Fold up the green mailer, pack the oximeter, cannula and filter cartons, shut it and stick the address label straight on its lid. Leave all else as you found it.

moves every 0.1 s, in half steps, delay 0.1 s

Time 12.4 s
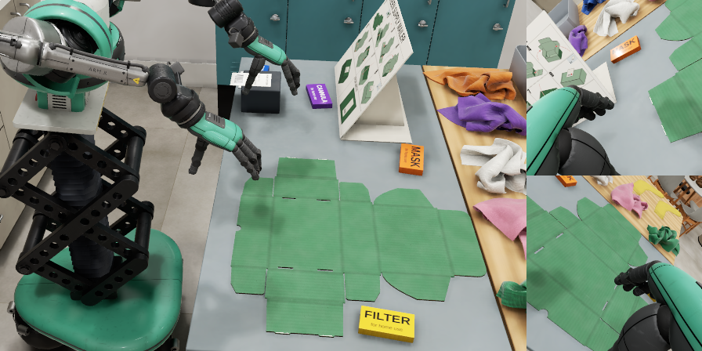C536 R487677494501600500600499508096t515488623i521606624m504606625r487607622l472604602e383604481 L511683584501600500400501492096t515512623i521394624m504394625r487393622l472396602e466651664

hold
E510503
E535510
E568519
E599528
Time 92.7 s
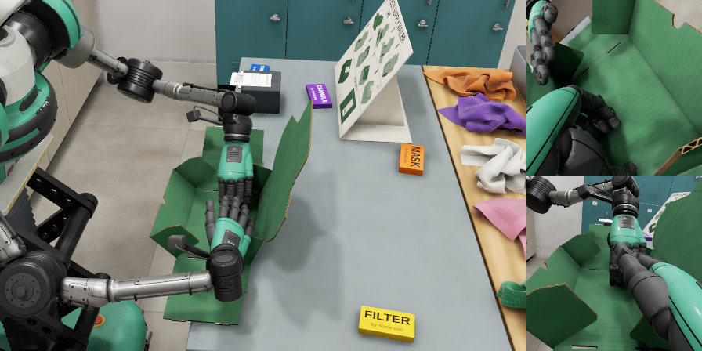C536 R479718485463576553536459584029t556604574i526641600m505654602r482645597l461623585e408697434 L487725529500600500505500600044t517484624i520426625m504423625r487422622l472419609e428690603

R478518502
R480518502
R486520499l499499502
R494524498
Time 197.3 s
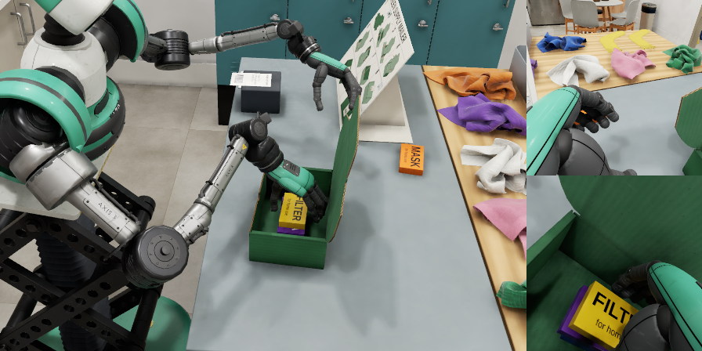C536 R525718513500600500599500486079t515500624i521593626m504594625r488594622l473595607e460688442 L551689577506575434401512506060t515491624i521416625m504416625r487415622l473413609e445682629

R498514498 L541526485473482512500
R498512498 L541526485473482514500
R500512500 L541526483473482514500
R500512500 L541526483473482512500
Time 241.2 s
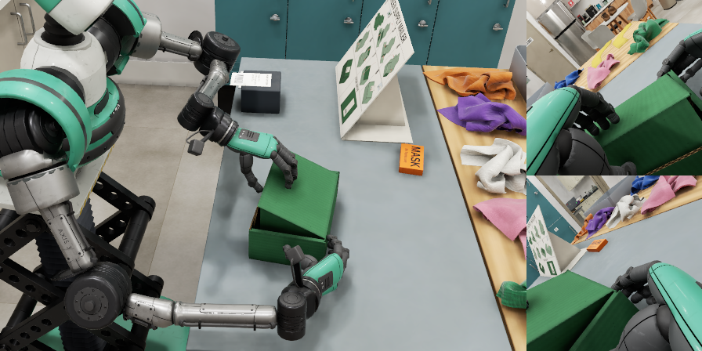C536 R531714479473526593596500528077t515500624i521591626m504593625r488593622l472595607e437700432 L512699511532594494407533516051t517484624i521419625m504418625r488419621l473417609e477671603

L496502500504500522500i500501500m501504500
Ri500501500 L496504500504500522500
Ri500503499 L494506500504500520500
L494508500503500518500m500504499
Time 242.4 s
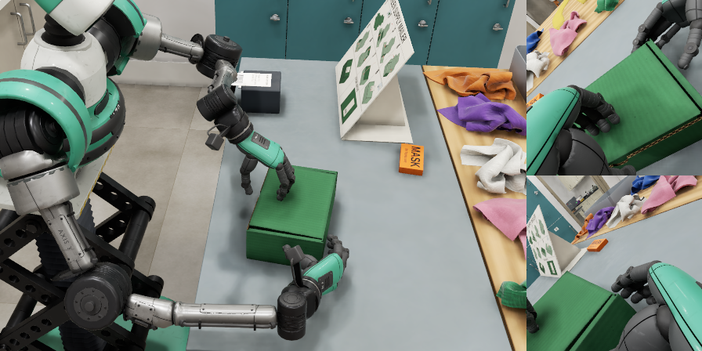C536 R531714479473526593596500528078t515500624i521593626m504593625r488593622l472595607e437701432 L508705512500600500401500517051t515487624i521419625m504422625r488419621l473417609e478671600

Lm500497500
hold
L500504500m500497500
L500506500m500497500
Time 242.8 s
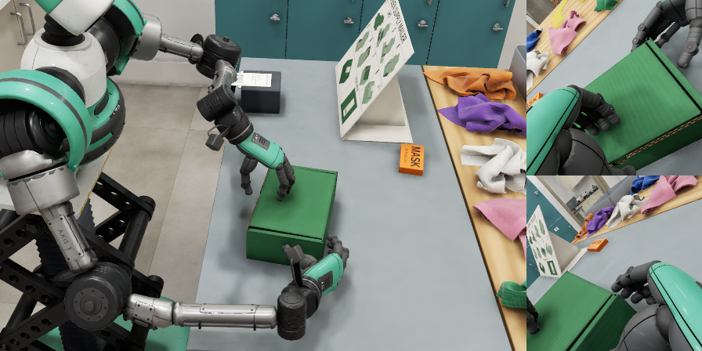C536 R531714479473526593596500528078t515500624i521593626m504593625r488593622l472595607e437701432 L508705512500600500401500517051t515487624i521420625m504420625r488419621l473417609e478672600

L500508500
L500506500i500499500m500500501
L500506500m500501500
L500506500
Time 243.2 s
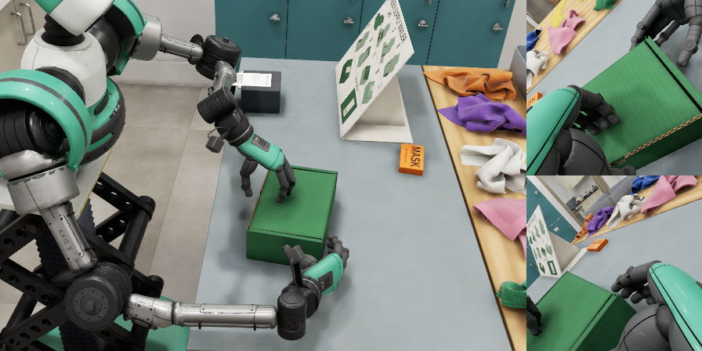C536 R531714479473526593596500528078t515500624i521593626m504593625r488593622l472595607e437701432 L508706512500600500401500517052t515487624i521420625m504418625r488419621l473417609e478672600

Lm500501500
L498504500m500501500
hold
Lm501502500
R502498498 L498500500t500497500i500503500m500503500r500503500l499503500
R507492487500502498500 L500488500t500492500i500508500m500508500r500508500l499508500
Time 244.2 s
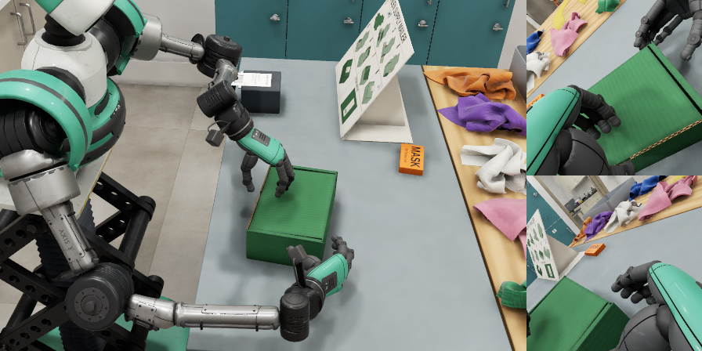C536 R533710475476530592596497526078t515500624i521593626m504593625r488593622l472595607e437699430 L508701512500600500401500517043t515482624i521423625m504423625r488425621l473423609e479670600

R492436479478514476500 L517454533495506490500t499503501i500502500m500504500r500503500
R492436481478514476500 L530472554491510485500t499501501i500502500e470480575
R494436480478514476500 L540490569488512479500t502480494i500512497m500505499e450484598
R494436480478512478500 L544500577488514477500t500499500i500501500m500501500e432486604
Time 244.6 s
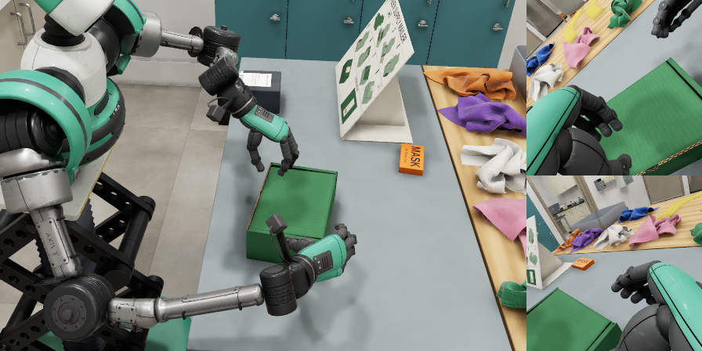C536 R532698470491547588597485518078t515500624i521593626m504593625r488593622l472595607e431697423 L512692518507600496402508521029t515474623i521431625m504429625r488429621l473427609e477666608

R493438483478512478500 L544502577488514477500t499509502i500495501e423486596
R492436481480514476500 L544500575486514477500i500492502m500498501e419478589
R492438481480514476500 L544502575486514475500e418474579
R492438481478514478500 L544502575488514475500t500503501
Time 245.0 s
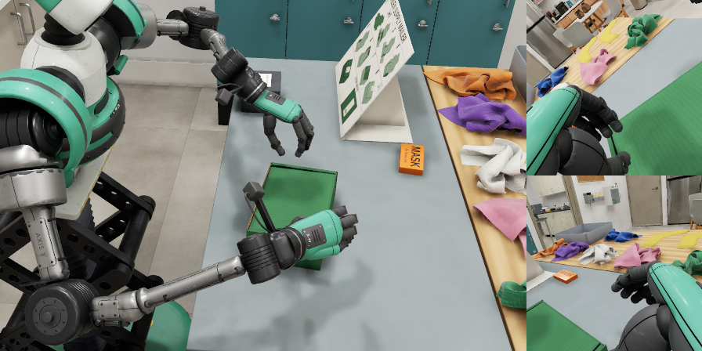C536 R532685466509561579595471512078t515500624i521593626m504593625r488593622l472595607e426694417 L522691533523596486408526529027t515473624i521431625m504430625r488430621l473427609e462663628

R494438480478512478500 L544502577488514475500
R494438480478512476500 L544502575486514477500
R492440481478514476500 L546502575486514477500
R492440481478514478500 L546500575486512475500
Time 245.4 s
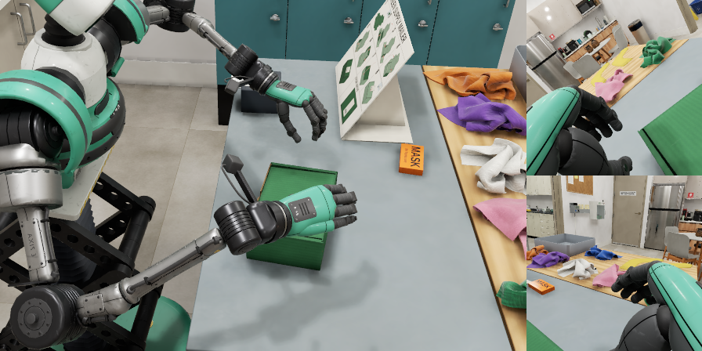C536 R531672461527570566590456509078t515500624i521593626m504593625r488593622l472595607e424690412 L532692549537589475417544535031t515476625i521430625m504430625r488430621l473427609e446656640

R495440482478514478500 L546500575486512475500
R495440482478512478500 L544502573488514477500
R495442482478512478500 L544502573488514477500
R495442482480512478500 L544502573488514477500
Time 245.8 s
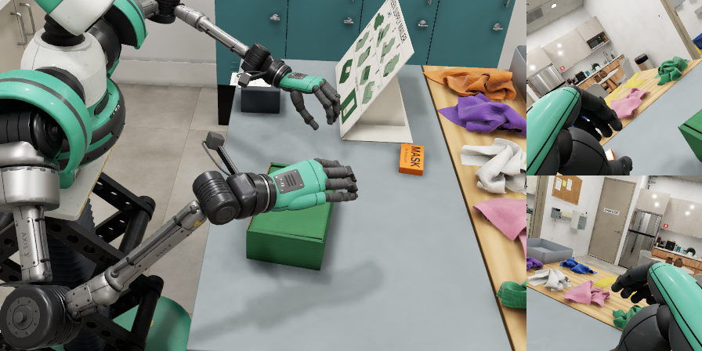C536 R530660456546573551582443508078t515500624i521593626m504593625r488593622l472595607e422686408 L542692565549579463430561538031t515476625i521430625m504430625r488430621l473427609e438653644

R495442482480514476500 L544506575488514477500
R494442480478514476500 L546502577486514475500
R495442482478514476500 L546502577486512475500e516554479
R495440482478514476500 L548502574488512475500
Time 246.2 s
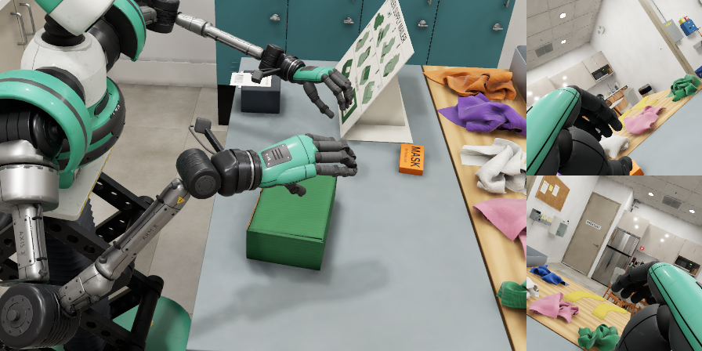C536 R530647451562571534572431510078t515500624i521593626m504593625r488593622l472595607e422683406 L551692580556567451446575539031t515476625i521430625m504430625r488430621l473427609e436661642

R495444482478512478500 L544506571488512477500
R497464486485508487500 L530504546493510485500
hold
L502498502500500500500
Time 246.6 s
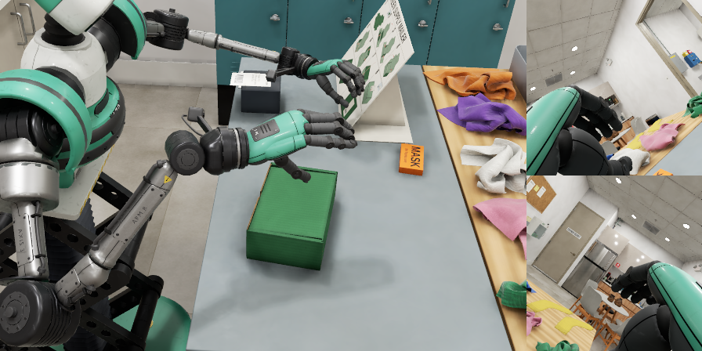C536 R529636447574564518563424515078t515500624i521593626m504593625r488593622l472595607e423680404 L560692594561553441462585537031t515476625i521430625m504430625r488430621l473427609e443670637

R498500500
L498498500
hold
B500499503
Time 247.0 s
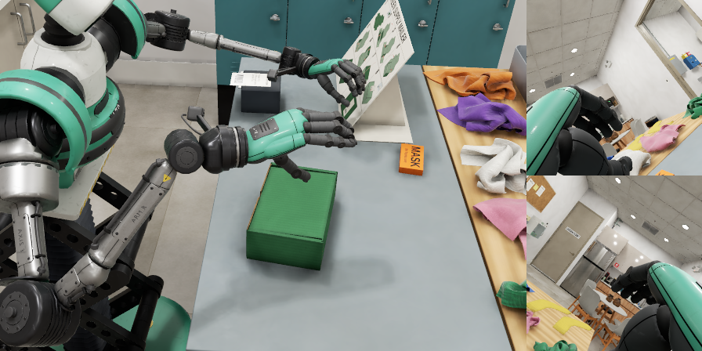C536 R529636447574564518563423515078t515500624i521593626m504593625r488593622l472595607e423680404 L560692594561553441462585537031t515476625i521430625m504430625r488430621l473427609e443670636

B499495515
B499490532
B498485548
B498481560
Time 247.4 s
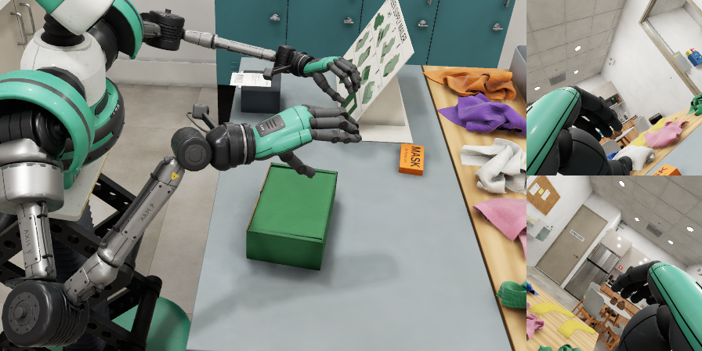C536 R532636451573564521562424518078t515500624i521593626m504593625r488593622l472595607e428680403 L556692599563553444460585535031t515476625i521430625m504430625r488430621l473427609e438670636

B498478567
B499478568
B499480564
B498483555
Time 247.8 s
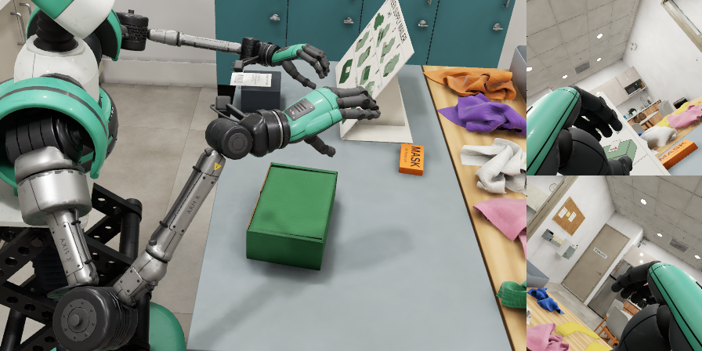C536 R541636468568564535557423529078t515500624i521593626m504593625r488593622l472595607e448680402 L538692618573553457454585527031t515476625i521430625m504430625r488430621l473427609e414670633

R500500502500500498500 B498487541
B499493524
B500497512
B498496515
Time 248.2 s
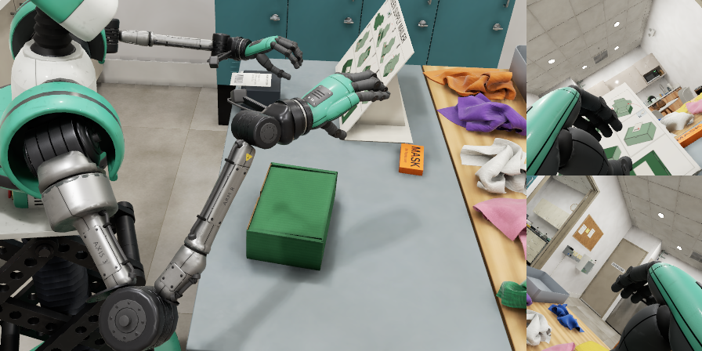C536 R546636481564564543553423536078t515500624i521593626m504593625r488593622l472595607e461681403 L523692629578553466451585521031t515476625i521430625m504430625r488430621l473427609e399670628

B496492529
B493487546
B492484559
B491482567
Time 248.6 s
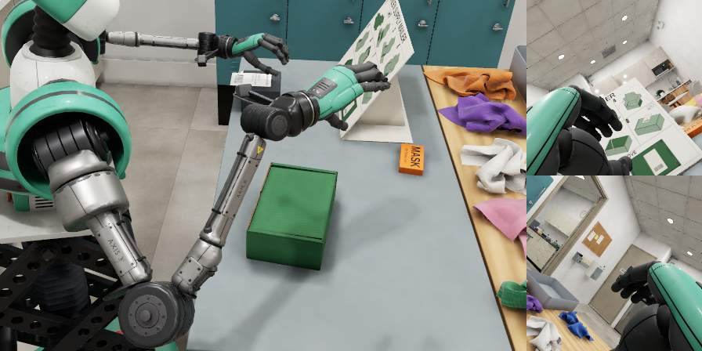C536 R547636490560564548550423540078t515500624i521593626m504593625r488593622l472595607e469681405 L513692636580553473449585517031t515476625i521430625m504430625r488430621l473427609e388670624

B491481569
B492482565
B493484558
B494488546
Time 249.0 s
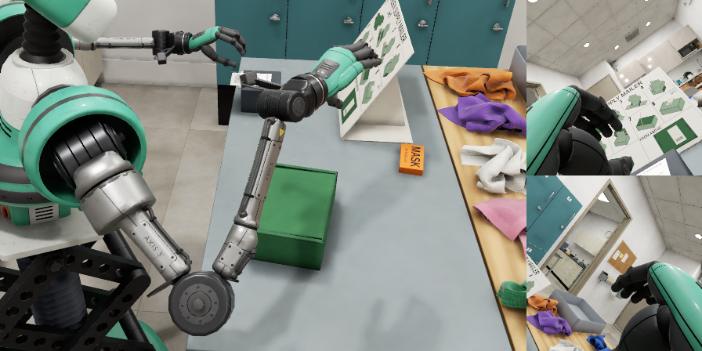C536 R545636510549564559541423549078t515500624i521593626m504593625r488593622l472595607e486681412 L483692647584553489447585507031t515476625i521430625m504430625r488430621l473427609e364670611

B496492530
B498497513
hold
hold
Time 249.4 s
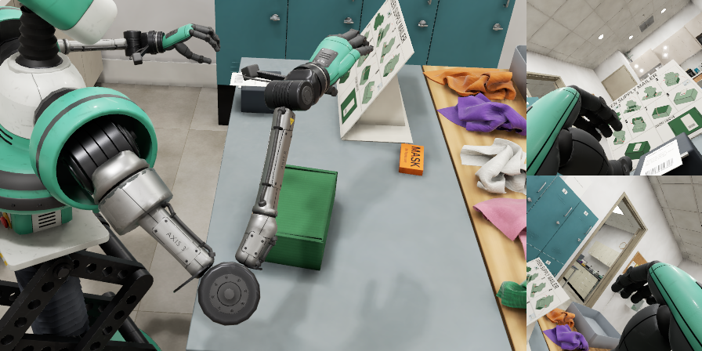C536 R544636520543564564536423553078t515500624i521593626m504593625r488593622l472595607e493681417 L469692650585553497447585502031t515476625i521430625m504430625r488430621l473427609e353670603

hold
hold
hold
L506528495t500499500i500501500m500501500r500501500l500501500
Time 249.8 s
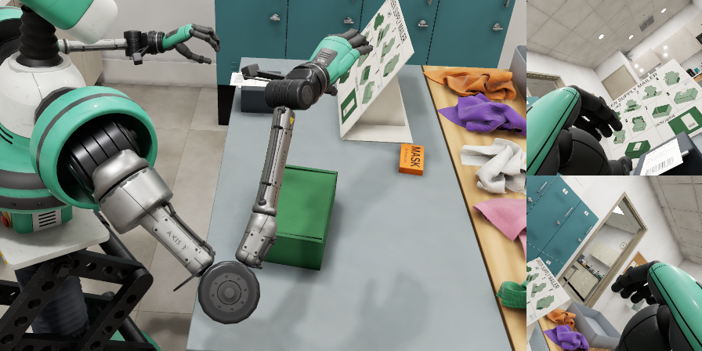C536 R544636520544564564536423553078t515500624i521593626m504593625r488593622l472595607e493681417 L469692650585553497447585502031t515476625i521430625m504430625r488430621l473427609e353670604

L512558491
L514570488
L516562489l500501500
L523546493
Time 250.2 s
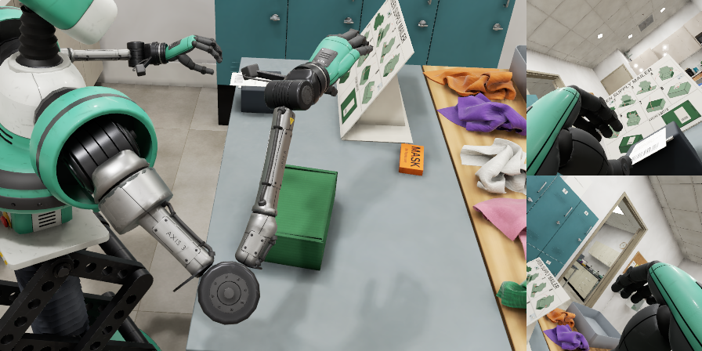C536 R544636520544564564536423553078t515500624i521593626m504593625r488593622l472595607e493681417 L471702648585553497447585502029t515475625i521431625m504431625r488430621l473428609e356675602

L532526494
L535512497
L532506497500500500500
L528502499
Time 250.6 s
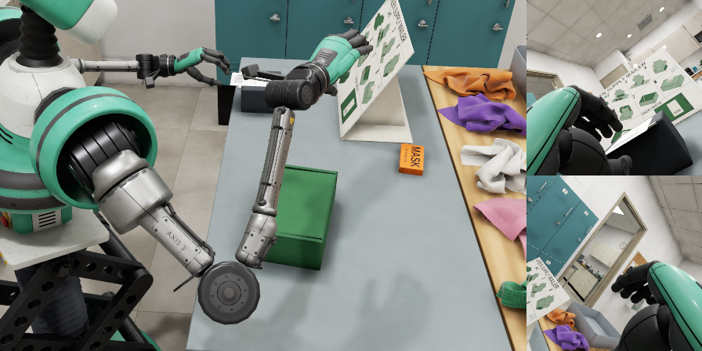C536 R544636520544564564536423553078t515500624i521593626m504593625r488593622l472595607e493681417 L477709647585553497447585502029t515475625i521431625m504431625r488431621l473429609e363680601

L526500499
L523500500
L520498500
L511498498
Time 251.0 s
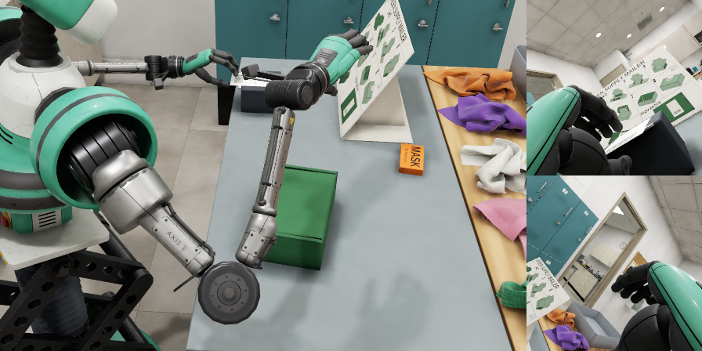C536 R544636520544564564536423553078t515500624i521593626m504593625r488593622l472595607e493681417 L482709647585553497447585502029t515475625i521431625m504431625r488431621l473429609e369681601

hold
hold
hold
hold
hold
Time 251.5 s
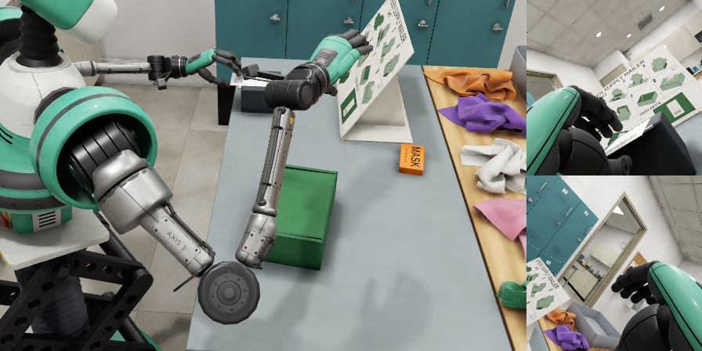C536 R544636520544564564536423553078t515500624i521593626m504593625r488593622l472595607e493681417 L484709647585553497447585502029t515475625i521431625m504431625r488431621l473429609e370681601

L497498500
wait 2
L500498500
hold
Lt500496500i500502500m500502500r500502500l500503500
Lt500494500i500504500m500505500r500505500l500505500
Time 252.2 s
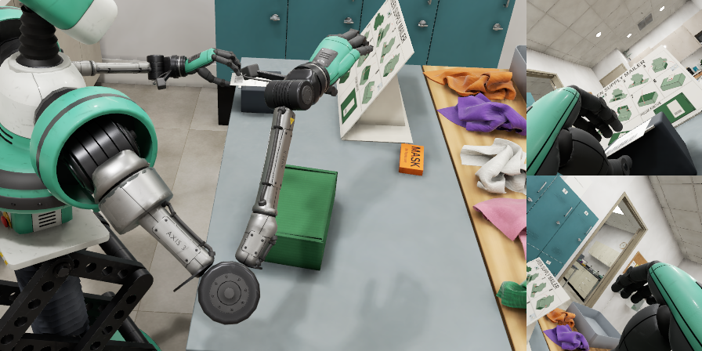C536 R544636520544564564536423553078t515500624i521593626m504593625r488593622l472595607e493681417 L484709647585553497447585502029t515475625i521431625m504431625r488431621l473429609e370681601

Li500504500l500505500
Lt500495500i500504500m500505500r500505500l500505500
Lt500495500i500504500m500505500r500505500l500505500
Lt500495500i500504500m500505500r500505500l500505500
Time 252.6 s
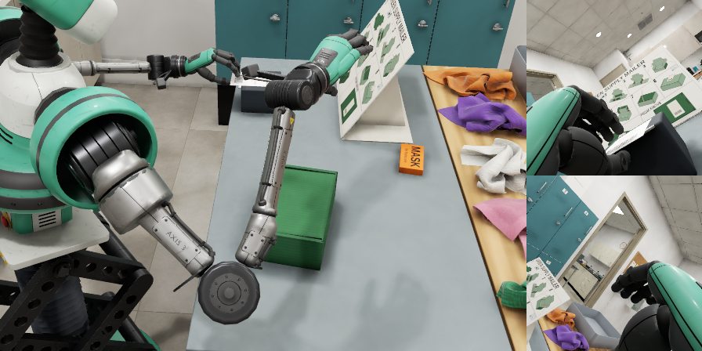C536 R544636520544564564536423553078t515500624i521593626m504593625r488593622l472595607e493681417 L484709647585553497447585502017t515469625i521436625m504436625r488436621l473435609e370681601

Lt500495500i500504500m500505500r500505500l500505500
Lt500495500i500504500m500505500r500505500l500505500
Lt500495500i500505500m500505500r500505500l500505500
Lt500495500i500505500m500505500r500505500l500505500
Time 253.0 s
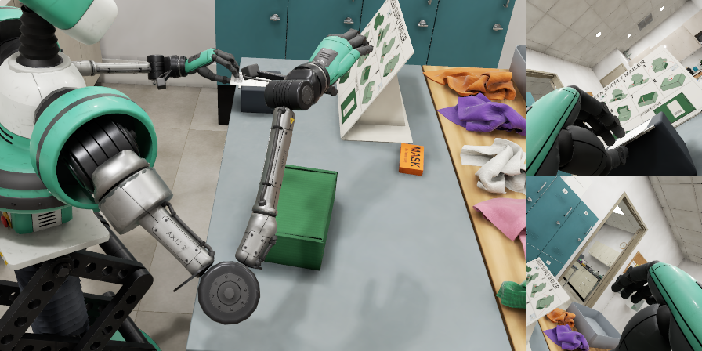C536 R544636520544564564536423553078t515500624i521593626m504593625r488593622l472595607e493681417 L484709647585553497447585502006t515463625i521441625m504443625r488442622l473441609e370681601

Lt500495500i500505500m500505500r500505500l500505500
Li500505500m500501500r500504500l500504500
Lt500499499i500505500r500503500
Lt502481492i499508496m500505497r500502499l500503500
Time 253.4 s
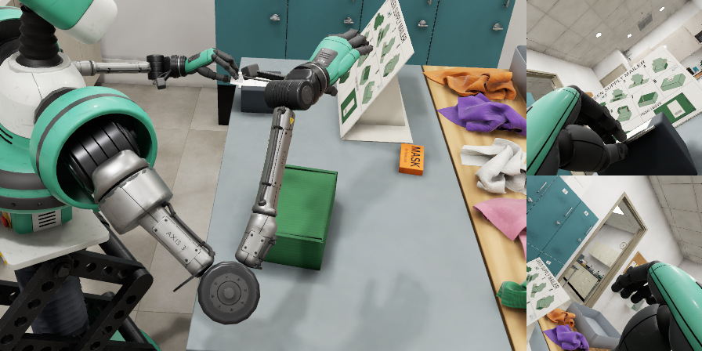C536 R544636520544564564536423553078t515500624i521593626m504593625r488593622l472595607e493681417 L483709647585553497447585502000t515461625i521446626m504445626r487447622l473447609e370681601

Lt504466482i499515492m501510495r501505498
Lt507456472i498522487m501513493r501506497
Lt506458474m501513493r501507497
Lt506460475
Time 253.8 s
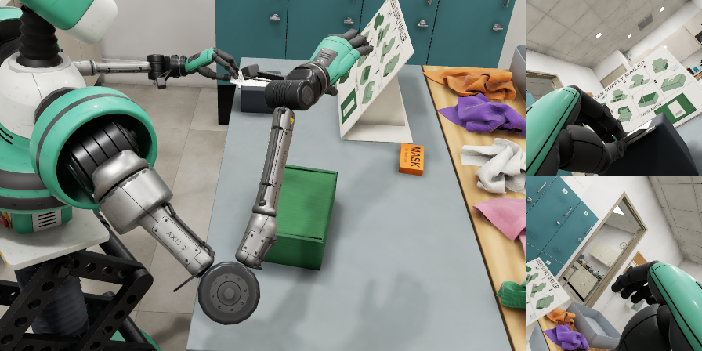C536 R544636520544564564536423553078t515500624i521593626m504593625r488593622l472595607e493681417 L484708647585553497447585502000t515457624i522447625m504446625r488447622l473449609e370681601

Lm501514493
Lr501508496
hold
R498500499 L500502500
R496510492496498502500 L503496500
